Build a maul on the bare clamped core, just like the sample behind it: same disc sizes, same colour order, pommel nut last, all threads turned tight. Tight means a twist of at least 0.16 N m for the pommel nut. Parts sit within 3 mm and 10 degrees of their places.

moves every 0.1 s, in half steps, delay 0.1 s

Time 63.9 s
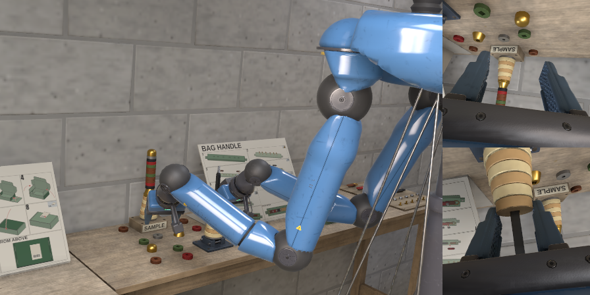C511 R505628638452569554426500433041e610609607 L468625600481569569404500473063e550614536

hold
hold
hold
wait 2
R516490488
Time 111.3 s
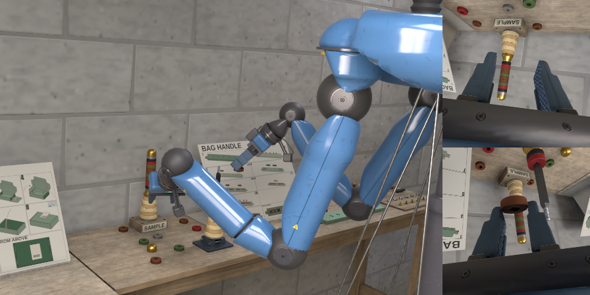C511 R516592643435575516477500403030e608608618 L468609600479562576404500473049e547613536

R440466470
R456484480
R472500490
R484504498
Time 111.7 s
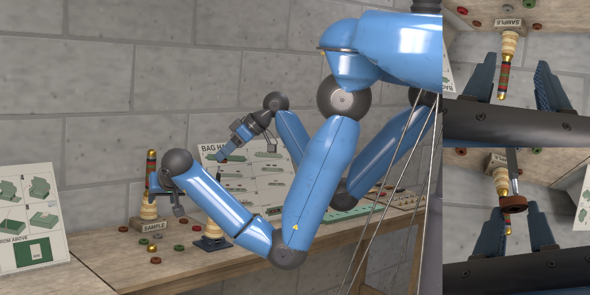C511 R505586637436575515477500403030e596601617 L468609600479562576404500473049e547613536

hold
R502500501
hold
hold
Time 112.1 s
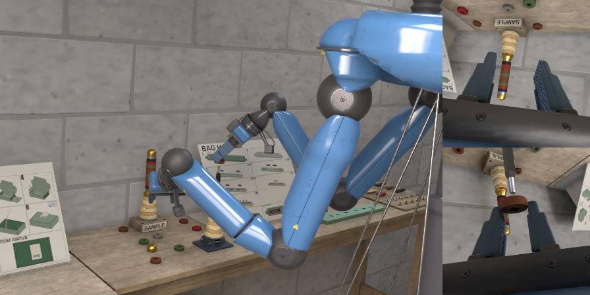C511 R504587637435575515477500403030e595601617 L468609600479562576404500473049e547613536

hold
R500506500
R500514500
R500520500
R500522500
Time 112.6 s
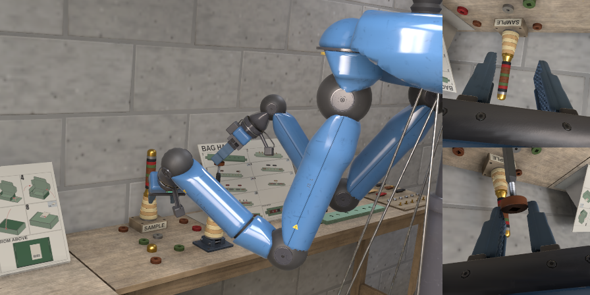C511 R504589637435575515477500403030e596602617 L468609600479562576404500473049e547613536

R500528500
R500534500
R501546498
R501558498
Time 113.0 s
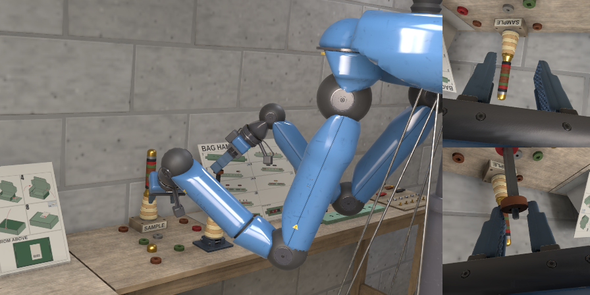C511 R503596637435575515477500403030e600604616 L468609600479562576404500473049e547613536

R500572500
R500576500
R500556500
R500530500500500500513
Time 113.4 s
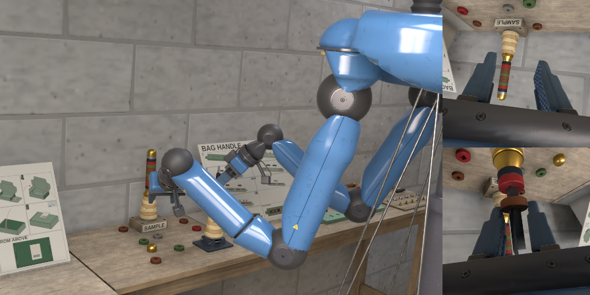C511 R503611637435575515477500403030e608608614 L468609600479562576404500473049e547613536

R500512500
hold
hold
hold
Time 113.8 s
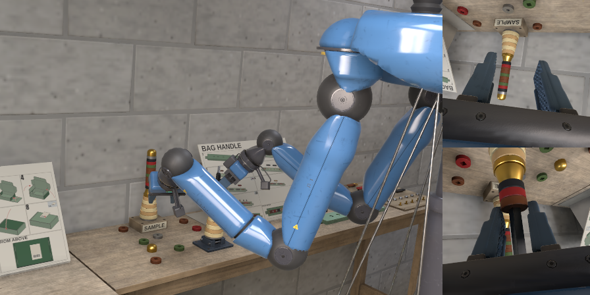C511 R503614637435575515477500403038e610609614 L468609600479562576404500473049e547613536

hold
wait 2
R523490498500502500500 L505508522500502500496
R550484499500506500500 L508518548500506500500
R577490514498514499500 L512528571500510500500
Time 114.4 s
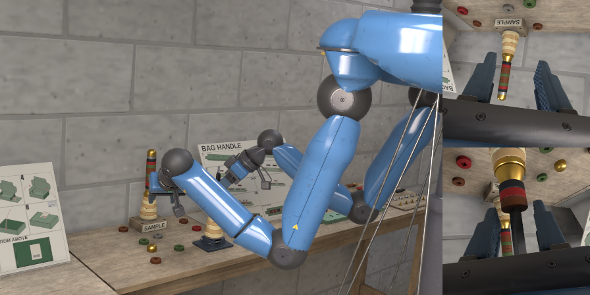C511 R507612637436575516476500403043e613610613 L469611603480562576403500474049e547613537

R592500535499524498500 L514534587500510500500
R593508556499530496500 L517536593500510500500
R585514568497534495500 L517536593500512500500
R577516578497536495500 L515538593500512500500
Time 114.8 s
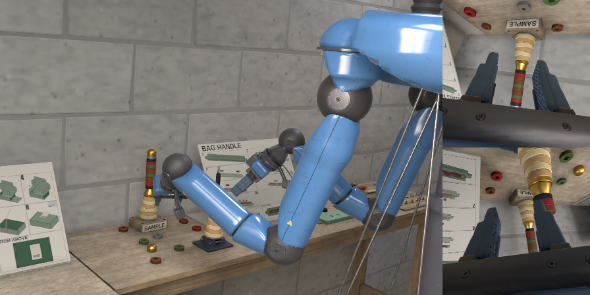C511 R524612644440576525462500408043e623613613 L471617620485562577402500481045e546612541

R571516585499536496500 L515538591500512500500
R566516588499536498500 L517538593500512500500
R565516590499536498500 L517536593500510500500
R567518590499536498500 L517534593502510501500
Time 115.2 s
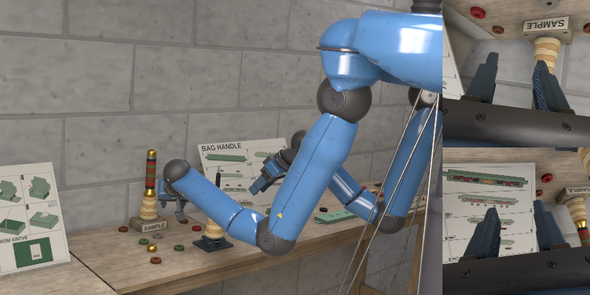C511 R539616662450578538438499421043e630614613 L474626640493562578400500491045e541610549

R568518588499536498500 L516532595502512501500
R566518588499536498500 L516528595500514500500
R566518586499534498500 L516524595500512500500
R566516588499534498500 L516528595500512500500
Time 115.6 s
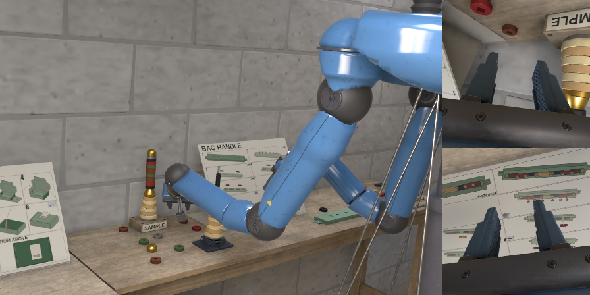C511 R554620682463579549419499441043e632615615 L478633661500562579400500500045e536604560

R564516585499534498500 L515532591499512502500
R557514575498532499500 L512534565
R548512562498526499500 L505532536500502500500
R537508547501520498500 L501520513
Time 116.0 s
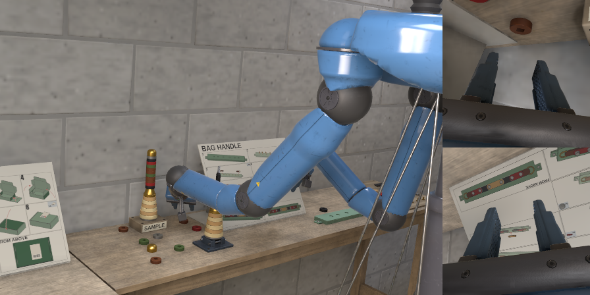C511 R567624700477581555407499463043e631614619 L481640680506562578400500507045e530595574

R525504531501514498500
R513502514500508500500
L500498500
R500500500
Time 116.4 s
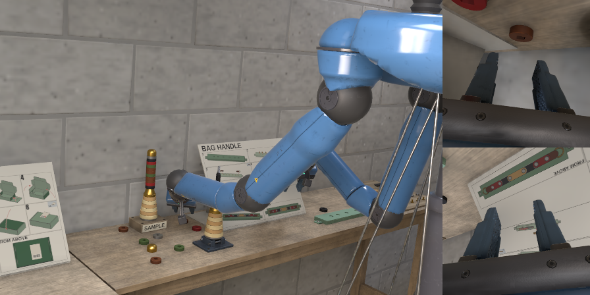C511 R573625708484581556404499473043e630613622 L481643681506562578400500508045e529593576

hold
L500502500
L500518506
L501532513
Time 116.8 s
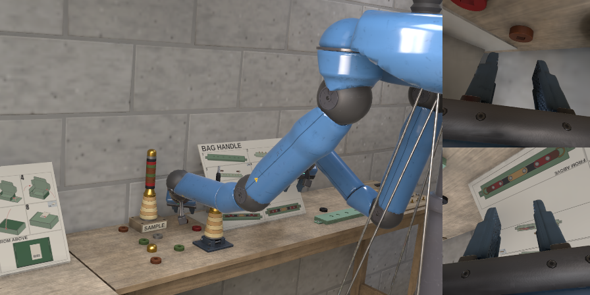C511 R573625708484581556404500473043e630614622 L481643682506562578400500508045e529593576

L500534515
L501530513
L500522506
L499512502
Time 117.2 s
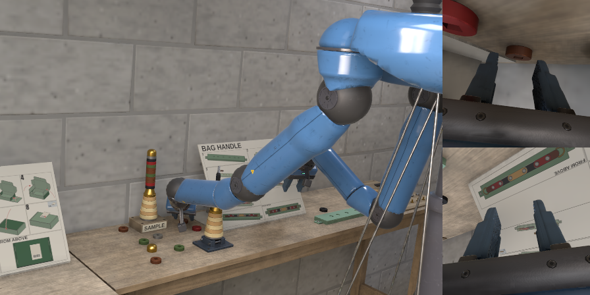C511 R573625708484581556404500473043e630614622 L481651685506562578400500508045e526588580

hold
L500500500
L500500500500500500481
hold
hold
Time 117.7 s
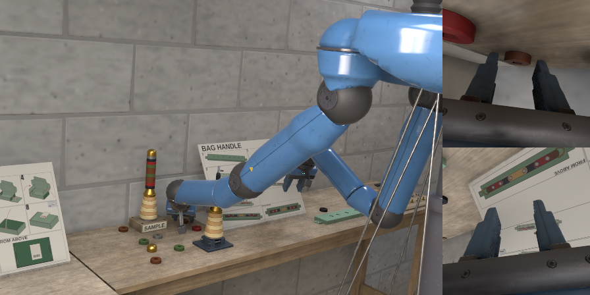C511 R573625708484581556404500473043e630614622 L481652685506562578400500508045e525586582

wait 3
L500500500500500500495
hold
hold
L500476494500498500500
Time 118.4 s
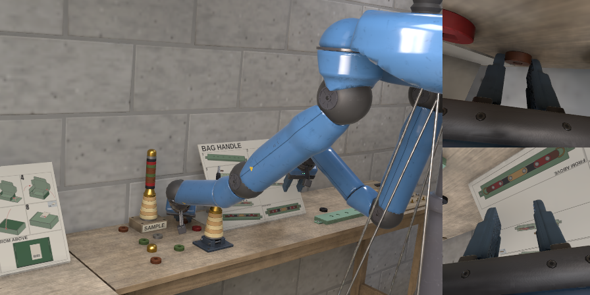C511 R573625708484581556404500473043e630614622 L481652685506562578400500508030e525586582

L496452482500496500500
L493436465500490500500
L492428450500486500500
L493424442500484500500
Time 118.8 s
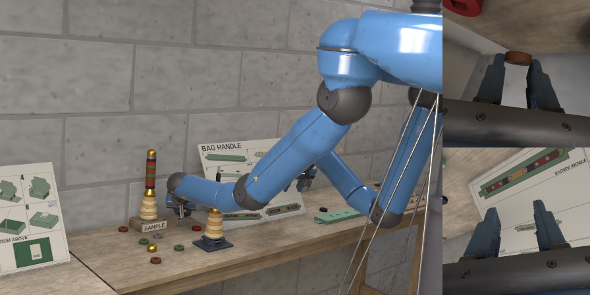C511 R573625708484581556404500473043e630614622 L480643681503562578400500504030e530594575

L490422435502484501500
L489422431502484501500
L492422430500484500500
L498422431501482498500
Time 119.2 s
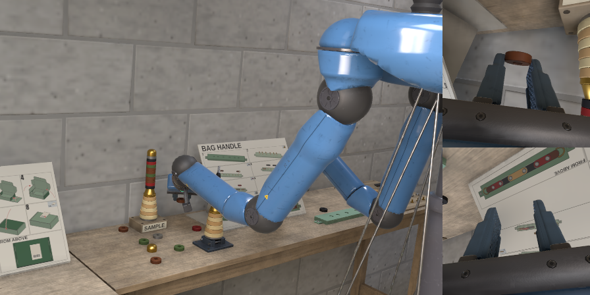C511 R573625708484581556404500473043e630614622 L478626667493562578400499491030e537603563

L503420433501482498500
L511420437500480500500
L518420439500476500500
L533422447500472500500
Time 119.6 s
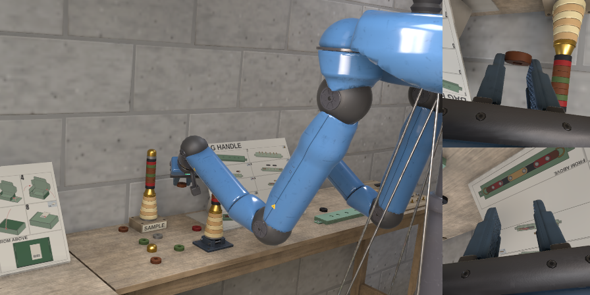C511 R573625708484581556404500473043e630613622 L479609652481562576403500477030e541608557

L548426453500470500500
L562434461500468500500
L574440470500466500500
L576454479500470500500
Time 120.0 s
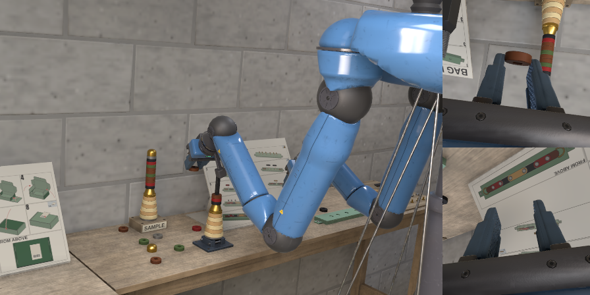C511 R573625708484581556404500473043e630614622 L489593641464561570411500455030e548610554

L571468488500474500500
L552488497500480500500
L532502504500488500500
L515506504500494500500
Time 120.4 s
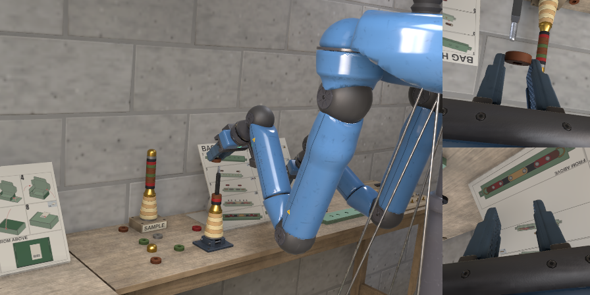C511 R573625708484581556404500473043e630614622 L503586637451561562422500438030e555611556

hold
hold
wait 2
L499500502
hold
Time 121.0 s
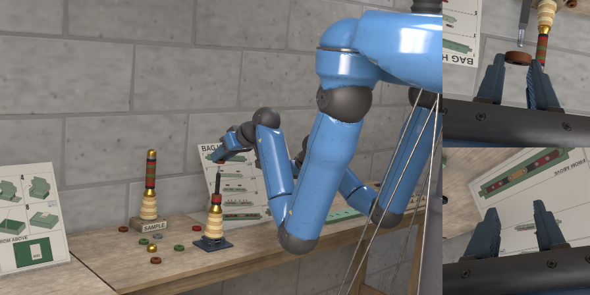C511 R573625708484581556404500473043e630614622 L505586638449561560424500436030e557611555

L499500502
hold
L502500501
hold
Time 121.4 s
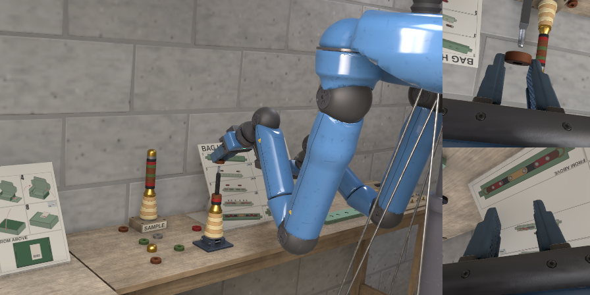C511 R573625708484581556404500473043e630614622 L505587638449561560423500436030e556611556

L501502498
L501508498
L501514498
L501518498
L501522498
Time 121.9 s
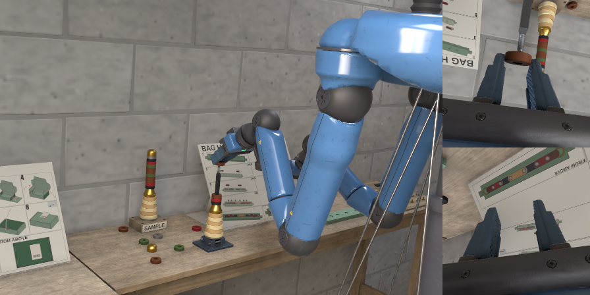C511 R573625708484581556404500473043e630614622 L505588638449561560423500436030e557612554

L500528500
L500536500
L500546500
L500552500
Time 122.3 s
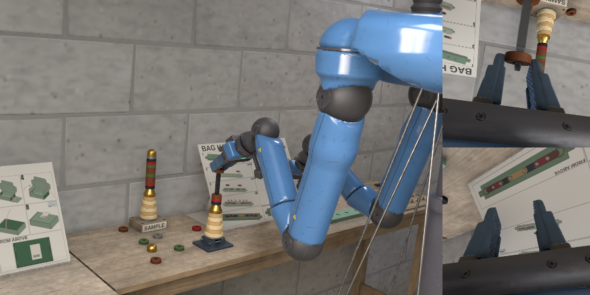C511 R573625708484581556404500473043e630614622 L505595638449561560423500436030e559613549

L500560500
L501562498
L501546498
L501524498500500500513
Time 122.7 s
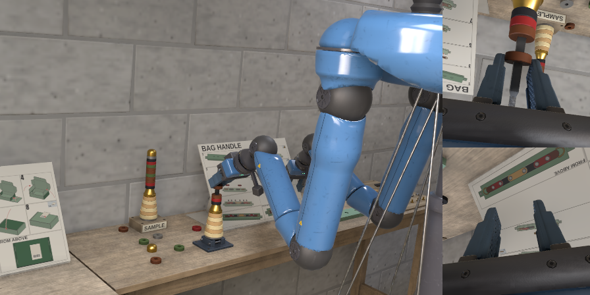C511 R573625708484581556404500473043e630614622 L505608638449561560423500436030e563615541

L500510500
hold
hold
hold
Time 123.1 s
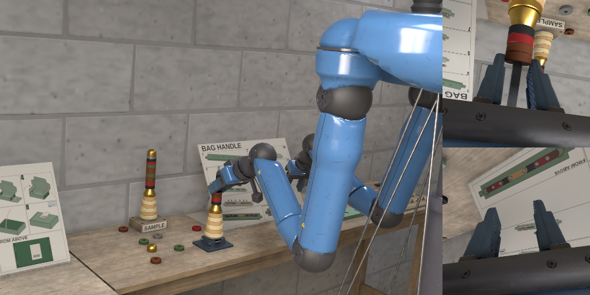C511 R573625708484581556404500473043e630613622 L505611638449561560423500436032e564615540

L500498500
hold
hold
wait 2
L511492480
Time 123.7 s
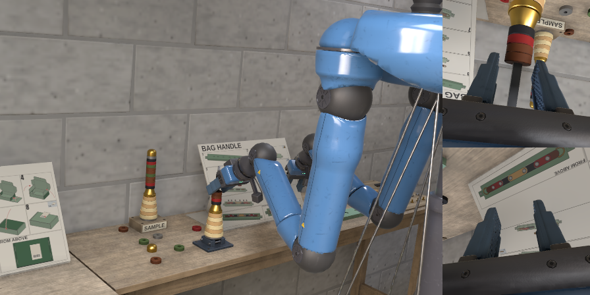C511 R573625708484581556404500473043e630614622 L505611638449561560423500436043e564615540

L521488458498502499500
L511508435497508497500
L487532424495514497503
L458552439495514497500
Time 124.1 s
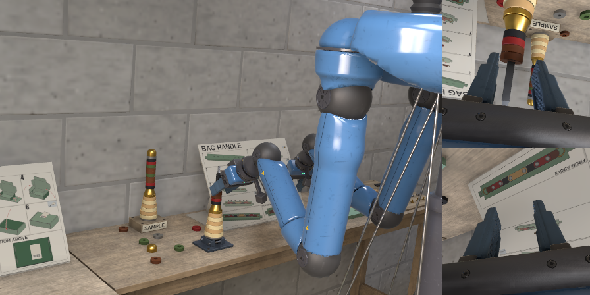C511 R573625708484581556404499473043e630614622 L508611630451563561422500438043e567616533

L437566463495512497500
L426570484495510497500
L422570496495508497500
L427574503495506497500
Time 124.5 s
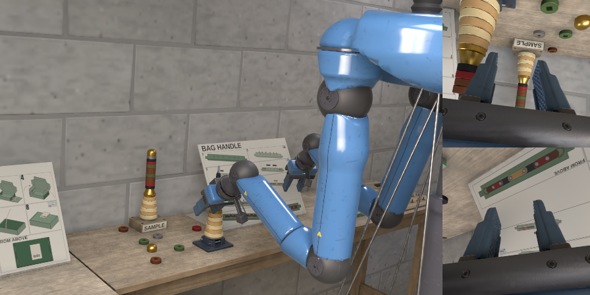C511 R573625708484581556404500473043e630614622 L496624620459566563416500446046e569616529

L436574508495504497500
L456562509496502499500
L479546509
L494524507498500499500
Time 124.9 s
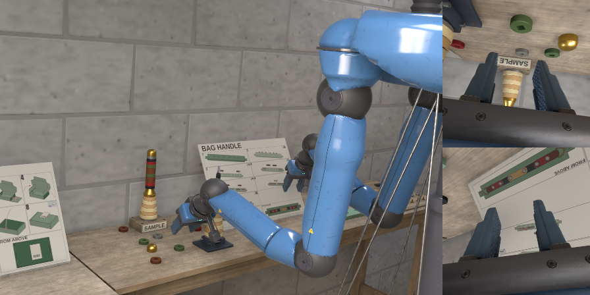C511 R573625708484581556404500473043e630614622 L482639621463569562414500449046e563615534

hold
hold
hold
L498520506
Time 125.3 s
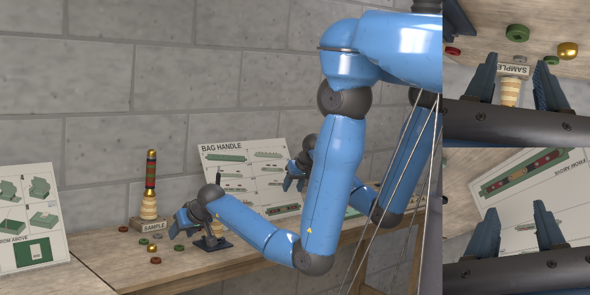C511 R573625708484581556404500473043e630614622 L481642622464570562414500449046e562615535

L497538512
L496538514
L497530512
L498520506
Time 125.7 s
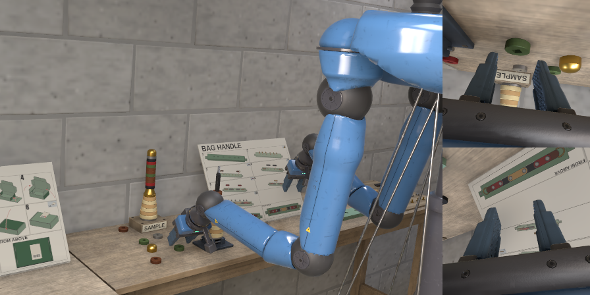C511 R573625708484581556404500473043e630614622 L480649624464570562414500449046e562615536

L501512502
hold
L500500500
L500500500500500500480
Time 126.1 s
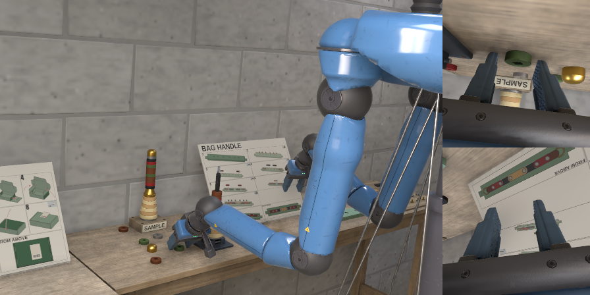C511 R573625708484581556404500473043e630614622 L480652625464570562414500449046e562615536

L500500500
hold
hold
hold
hold
